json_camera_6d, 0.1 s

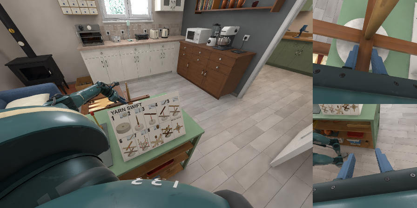R 599 159 239, -54 20 82, 69 -47 56, 48. L -250 -20 818, 55 42 72, 45 57 -68, 30. Base. Head 34 40. Camera 622, 0 -77 -64
{"right": {"position": [0.599, 0.159, 0.239], "rotation": [-0.491, -0.863, -0.117, 0.686, -0.466, 0.560], "gripper": 0.048}, "left": {"position": [-0.250, -0.020, 0.818], "rotation": [0.700, -0.703, -0.129, 0.451, 0.575, -0.683], "gripper": 0.030}, "base": [0.000, 0.000, 0.000], "head": [0.590, 0.699]}

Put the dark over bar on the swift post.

{"right": {"position": [0.598, 0.159, 0.239], "rotation": [-0.491, -0.863, -0.116, 0.686, -0.466, 0.560], "gripper": 0.047}, "left": {"position": [-0.249, -0.017, 0.819], "rotation": [0.689, -0.711, -0.143, 0.451, 0.575, -0.683], "gripper": 0.000}, "base": [0.000, 0.000, 0.001], "head": [0.589, 0.699]}
